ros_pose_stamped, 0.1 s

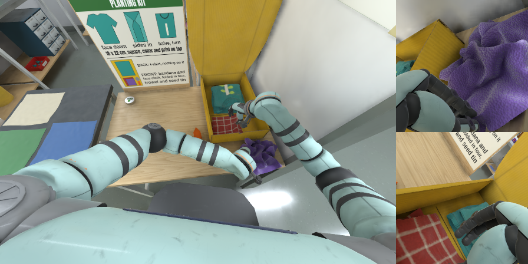R 484 -110 906, 1 0 -100, 83 55 1, 36, tips 13 15 104, 17 64 106, 3 64 105. L 325 -157 816, 0 0 -100, -92 39 0, 0, tips 13 -31 105, 18 -43 106, 4 -42 105. Base. Head 7 55. Camera 100 7 1411, 50 7 -86, 12 -99 -1
right_pose: {position: {x: 0.4836, y: -0.1104, z: 0.9058}, orientation: {x: 0.473, y: 0.881, z: 0.002, w: 0.002}}
right_gripper: {position: 0.0364}
right_thumb: {thumb_x: 0.0129, thumb_y: 0.0150, thumb_z: 0.1044}
right_index: {index_x: 0.0175, index_y: 0.0642, index_z: 0.1057}
right_middle: {middle_x: 0.0032, middle_y: 0.0639, middle_z: 0.1050}
left_pose: {position: {x: 0.3251, y: -0.1570, z: 0.8162}, orientation: {x: 0.552, y: -0.834, z: 0.001, w: 0.003}}
left_gripper: {position: 0.0000}
left_thumb: {thumb_x: 0.0127, thumb_y: -0.0312, thumb_z: 0.1051}
left_index: {index_x: 0.0177, index_y: -0.0430, index_z: 0.1057}
left_middle: {middle_x: 0.0041, middle_y: -0.0418, middle_z: 0.1053}
base: {forward: 0.0000, left: 0.0000, turn_left: 0.000}
head: {pan: 0.116, tilt: 0.968}

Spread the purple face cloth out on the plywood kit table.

right_pose: {position: {x: 0.4719, y: -0.1238, z: 0.9052}, orientation: {x: 0.492, y: 0.871, z: 0.003, w: 0.001}}
right_thumb: {thumb_x: 0.0131, thumb_y: 0.0145, thumb_z: 0.1044}
right_index: {index_x: 0.0175, index_y: 0.0640, index_z: 0.1057}
right_middle: {middle_x: 0.0032, middle_y: 0.0640, middle_z: 0.1049}
left_pose: {position: {x: 0.3191, y: -0.1335, z: 0.8167}, orientation: {x: 0.552, y: -0.834, z: 0.000, w: 0.002}}
left_thumb: {thumb_x: 0.0137, thumb_y: -0.0439, thumb_z: 0.1010}
left_index: {index_x: 0.0168, index_y: -0.0345, index_z: 0.1025}
left_middle: {middle_x: 0.0037, middle_y: -0.0392, middle_z: 0.1037}
base: {forward: -0.0001, left: 0.0001, turn_left: 0.000}
